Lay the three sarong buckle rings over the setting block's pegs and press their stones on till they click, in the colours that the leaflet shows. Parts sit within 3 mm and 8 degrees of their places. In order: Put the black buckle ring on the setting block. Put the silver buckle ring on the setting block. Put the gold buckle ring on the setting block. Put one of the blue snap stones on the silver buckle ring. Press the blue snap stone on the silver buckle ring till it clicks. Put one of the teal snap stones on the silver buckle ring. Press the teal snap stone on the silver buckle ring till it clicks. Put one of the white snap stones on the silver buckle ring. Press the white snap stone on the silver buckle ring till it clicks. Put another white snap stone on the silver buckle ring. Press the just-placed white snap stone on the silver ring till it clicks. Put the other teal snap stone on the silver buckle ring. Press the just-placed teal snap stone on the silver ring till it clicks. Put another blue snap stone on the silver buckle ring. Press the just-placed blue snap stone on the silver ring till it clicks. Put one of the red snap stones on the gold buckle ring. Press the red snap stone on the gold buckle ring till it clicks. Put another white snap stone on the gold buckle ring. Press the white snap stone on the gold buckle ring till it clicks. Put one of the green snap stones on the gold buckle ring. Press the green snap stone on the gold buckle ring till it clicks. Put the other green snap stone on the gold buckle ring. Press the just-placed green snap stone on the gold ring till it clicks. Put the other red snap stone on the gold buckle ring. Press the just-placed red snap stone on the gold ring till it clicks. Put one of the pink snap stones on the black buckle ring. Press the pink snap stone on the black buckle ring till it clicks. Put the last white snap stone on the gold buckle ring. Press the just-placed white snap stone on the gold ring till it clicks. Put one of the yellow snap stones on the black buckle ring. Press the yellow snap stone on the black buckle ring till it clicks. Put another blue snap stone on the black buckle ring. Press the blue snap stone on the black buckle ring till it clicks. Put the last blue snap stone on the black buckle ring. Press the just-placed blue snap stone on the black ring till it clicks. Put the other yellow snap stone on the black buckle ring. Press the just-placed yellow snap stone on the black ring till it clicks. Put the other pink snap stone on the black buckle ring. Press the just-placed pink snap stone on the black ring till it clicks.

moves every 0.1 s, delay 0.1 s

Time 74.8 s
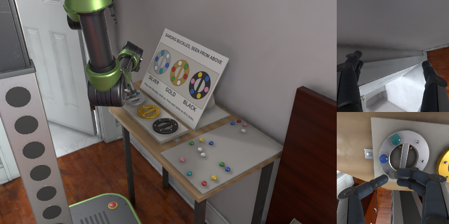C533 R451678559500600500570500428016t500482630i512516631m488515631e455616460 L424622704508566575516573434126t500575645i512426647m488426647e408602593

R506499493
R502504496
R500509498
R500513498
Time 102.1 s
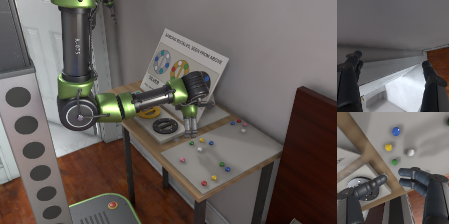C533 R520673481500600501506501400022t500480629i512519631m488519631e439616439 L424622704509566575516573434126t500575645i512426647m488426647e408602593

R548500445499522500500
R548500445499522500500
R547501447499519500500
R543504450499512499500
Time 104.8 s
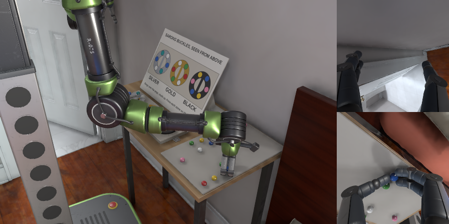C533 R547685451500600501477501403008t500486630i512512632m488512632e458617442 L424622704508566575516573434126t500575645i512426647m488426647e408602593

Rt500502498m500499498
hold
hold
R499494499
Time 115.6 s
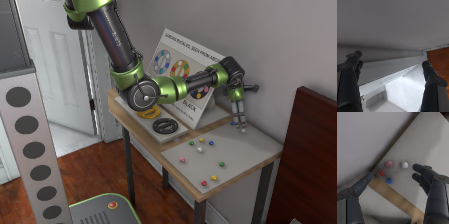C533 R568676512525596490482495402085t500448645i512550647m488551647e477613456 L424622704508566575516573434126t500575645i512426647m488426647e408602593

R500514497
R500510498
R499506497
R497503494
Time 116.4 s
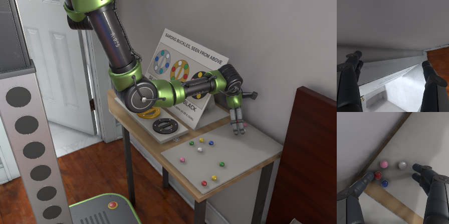C533 R566680509525596491482495402085t500448645i512550647m488551647e475614455 L424622704508566575516573434126t500575645i512426647m488426647e408602593

R495499488
R495500488
R494500488
R494499488
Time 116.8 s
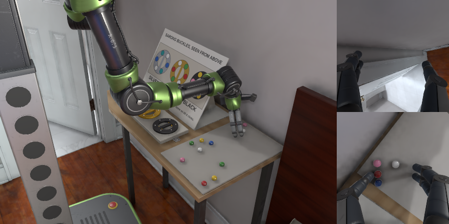C533 R565680505525596491482495402085t500448645i512550647m488551647e472615453 L424622704508566575516573434126t500575645i512426647m488426647e408602593

R494499488
R496496492
R499493496t500504500i500496500m500496500
R500490499t500512492i500488492m500489493
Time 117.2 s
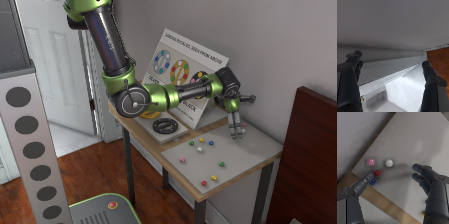C533 R563679503525596491482495402084t500449645i512550646m488550647e470615451 L424622704508566575516573434126t500575645i512426647m488426647e408602593

R500487499t500512492i500488492m500489493
R497486499500501501500t500514485i500486485m500487486
R494487498501502502500t500512489i500488489m500488488
R490491498502503504500t500512493i500489493m500489492
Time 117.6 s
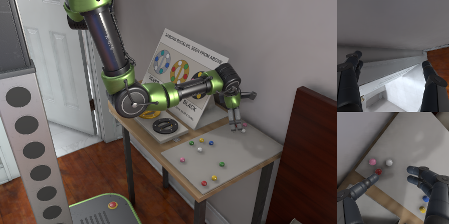C533 R563675503524597491481495402049t500466632i512532633m488533634e469615451 L424622704508566575516573434126t500575645i512426647m488426647e408602593

R488494498502504506500t500511498i500490498m500490497
R488497500503505507500t500506499i500495499m500493499
R490499503503506507500t500506500i500495500m500494500
R495499507504506507500t500505500i500495500m500495500
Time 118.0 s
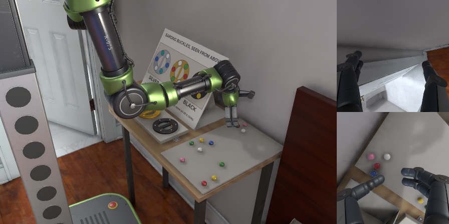C533 R559674503517598492476496403030t500476630i512523630m488523631e469616451 L424622704508566575516573434126t500575645i512426647m488426647e408602593

R501499511504506507500t500502499i500499500m500499499
R506499512504506507500t500503499i500498500m500498499
R509500512503506507500
R511500511504506507500i500498500m500498500
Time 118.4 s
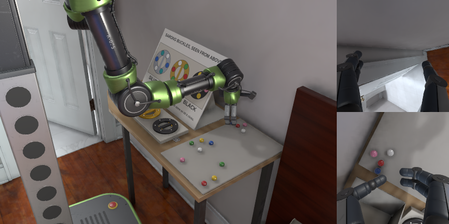C533 R560674507508600495470498405024t500480629i512521631m488521630e473615453 L424622704508566575516573434126t500575645i512426647m488426647e408602593

R511501510504506506500t500502500
R510503510504505505500t500501500m500500501
R509505509503504504500t500499501m500499501
R507509507502503503500m500499500
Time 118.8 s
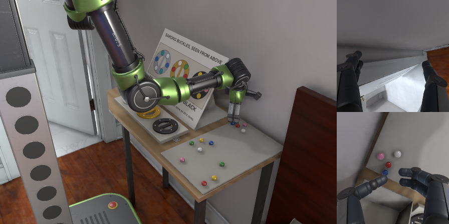C533 R563675511501600499464500407021t500481629i512519630m488520631e479613456 L424622704508566575516573434126t500575645i512426647m488426647e408602593

R506511506
R503512503
R502510501
R500507500
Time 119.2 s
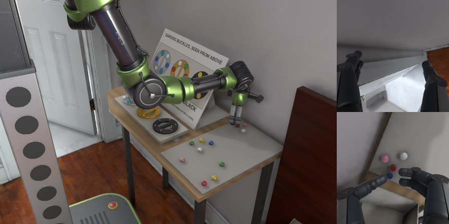C533 R565679513500600500463500407022t500480630i512519630m488519630e482612457 L424622704508566575516573434126t500575645i512426647m488426647e408602593

R499505499
hold
hold
hold
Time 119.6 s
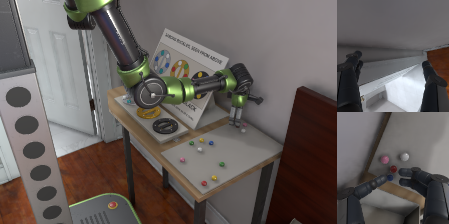C533 R565680513500600500463500407022t500480630i512519630m488519630e482612457 L424622704508566575516573434126t500575645i512426647m488426647e408602593

hold
R498496497496500495500t500492500i500508500m500508500
R496492495491501491500t500491500i500509500m500509500
R494492492487503487500
R494494489486504485500
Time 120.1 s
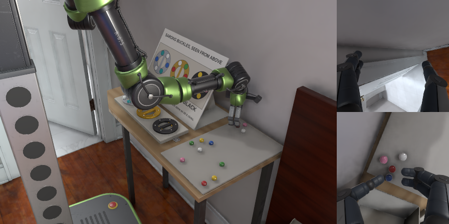C533 R564679511508599492462496408037t500472630i512527631m488526631e478613457 L424622704508566575516573434126t500575645i512426647m488426647e408602593

R498497490488503487500
R503498494491502491500
R506499497495501495500
R506500499
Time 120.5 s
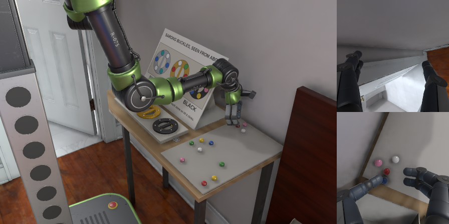C533 R565678509519596480458490410040t500471630i512528631m488528631e475614457 L424622704508566575516573434126t500575645i512426647m488426647e408602593

hold
hold
hold
hold
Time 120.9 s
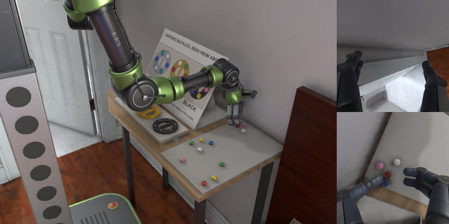C533 R566678509520596480458490410040t500471630i512528631m488528631e475614457 L424622704508566575516573434126t500575645i512426647m488426647e408602593

R500505499
R500512499
R500515499
R500514499
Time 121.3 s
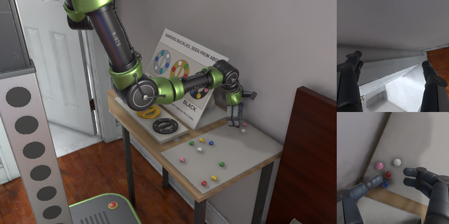C533 R566682509519596480458490410040t500471630i512528631m488528631e476613457 L424622704508566575516573434126t500575645i512426647m488426647e408602593

R499510498
R498506497
R497503493
R496501491
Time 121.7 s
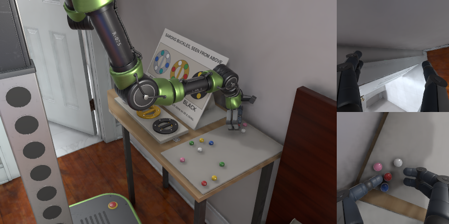C533 R565684508519596480458490410040t500471630i512528631m488528631e475613457 L424622704508566575516573434126t500575645i512426647m488426647e408602593

R495500489
R495499489
R496496492
R498493496501501500500t500505500i500496500m500496500
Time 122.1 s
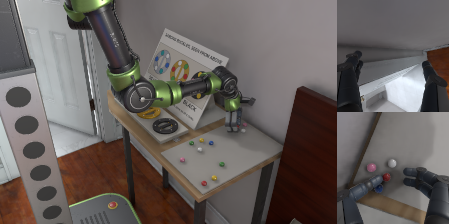C533 R564684505520596480458490410040t500471630i512528631m488528631e473614455 L424622704508566575516573434126t500575645i512426647m488426647e408602593

R499489498503503503500i500495500m500495500
R501487499506505506500t500505500i500495500m500495500
R502485501510507509500t500505500i500495500m500495500
R503487503512509511500t500504500i500495500m500495500
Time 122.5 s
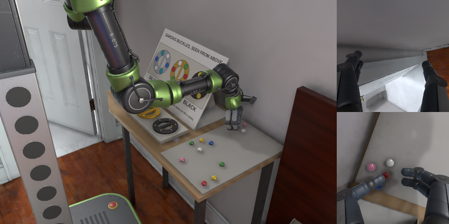C533 R564680505514598485454492411029t500477630i512523631m488523630e474614455 L424622704508566575516573434126t500575645i512426647m488426647e408602593

R504491508514510511500t500502499i500499500m500499500
R505497510513510510500t500501500i500498500m500498500
R504502509510507507500t500502499
R502506505t500501500i500498500
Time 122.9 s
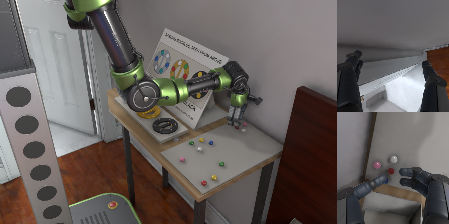C533 R565678509501600498446499416024t500479629i512520630m488520630e478613456 L424622704508566575516573434126t500575645i512426647m488426647e408602593

R501505501t500502499
R500504500t500500501
hold
hold
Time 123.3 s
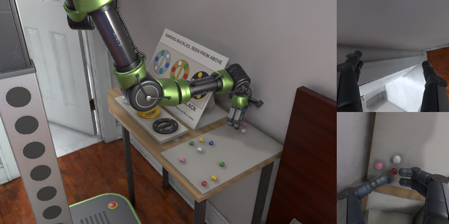C533 R565680510500600500445500417022t500480630i512519630m488519630e479613456 L424622704508566575516573434126t500575645i512426647m488426647e408602593

hold
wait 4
R499504498
R499509498
R499513498
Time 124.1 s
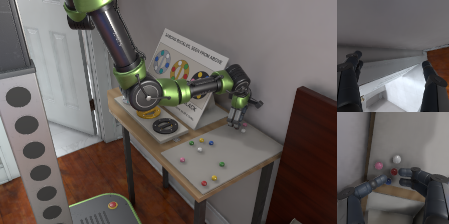C533 R565681509500600500445500417022t500480630i512519630m488519630e479613456 L424622704508566575516573434126t500575645i512426647m488426647e408602593

R499512499t500505499i500496500m500496500
R499510499t500506499i500495500m500495500
R499507500i500495500m500495500
R500504499t500505500i500495500m500495500
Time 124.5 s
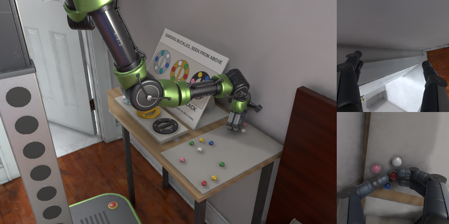C533 R565685509500600500445500417013t500485629i512515630m488515630e479613456 L424622704508566575516573434126t500575645i512426647m488426647e408602593

R500502499t500505500i500495500m500495500
Rt500500501i500499500m500495500
Rt500499500m500495500
R499501499t500502499i500498499m500499499
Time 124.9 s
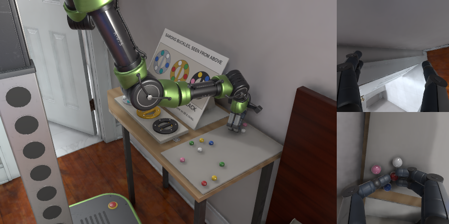C533 R565685510500600500445500417009t500487630i512513631m488511631e480612456 L424622704508566575516573434126t500575645i512426647m488426647e408602593

hold
hold
R499494499
R498486497
R492476493500497500500
